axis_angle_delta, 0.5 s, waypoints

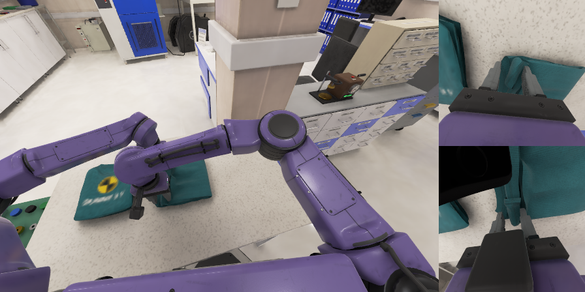R 332 175 40, 0 0 -100, 14 -99 0, 35. L 459 195 40, 0 0 -100, 14 -99 0, 45. Base. Head -5 50. Camera 127 -6 540, 64 -6 -77, -9 -100 0

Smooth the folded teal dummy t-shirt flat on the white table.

right position: 0.0 0.3 0.1; gripper: 4.5
left position: -0.1 0.3 0.1
base: 0.0 0.0 0.0
head: -0.1 0.0
